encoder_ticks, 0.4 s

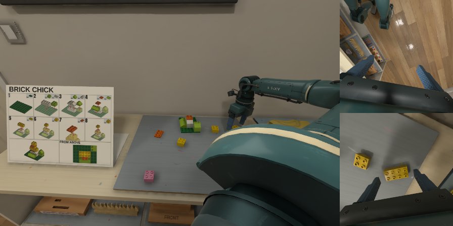R joints 68 117 -83 90 -79 78 -9, 187 -667 50, 0 1 -100, -32 -95 -1, 86. L joints 3 117 31 123 -48 99 -136, 282 306 276, 0 0 -100, 0 100 0, 110. Torso joints 255. Base. Head -49 32. Camera 88 -67 444, 56 -64 -53, -75 -66 0
2821,3381,1107,3070,1144,2935,1941,86,2077,3383,2402,3450,1498,3179,500,110,255,0,0,2048,1493,2414

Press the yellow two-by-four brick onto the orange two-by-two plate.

2832,3378,1095,3068,1138,2932,1941,86,2076,3383,2402,3451,1497,3178,501,110,256,0,0,2048,1493,2414
